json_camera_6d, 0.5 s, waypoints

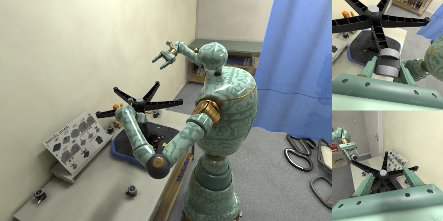R -59 -322 1259, -76 62 -19, -63 -62 47, 81. L -146 55 1035, 20 18 96, 97 9 -22, 57. Base. Camera 1745, -5 -82 -57
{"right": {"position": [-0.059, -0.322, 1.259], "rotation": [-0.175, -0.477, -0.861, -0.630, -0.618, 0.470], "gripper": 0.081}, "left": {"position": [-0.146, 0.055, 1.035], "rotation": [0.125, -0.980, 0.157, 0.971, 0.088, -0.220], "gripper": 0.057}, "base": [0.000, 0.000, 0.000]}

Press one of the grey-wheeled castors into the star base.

{"right": {"position": [-0.060, -0.322, 1.259], "rotation": [-0.176, -0.477, -0.861, -0.630, -0.617, 0.471], "gripper": 0.081}, "left": {"position": [-0.146, 0.065, 1.043], "rotation": [0.130, -0.977, 0.169, 0.971, 0.091, -0.221], "gripper": 0.047}, "base": [0.000, 0.000, 0.000]}
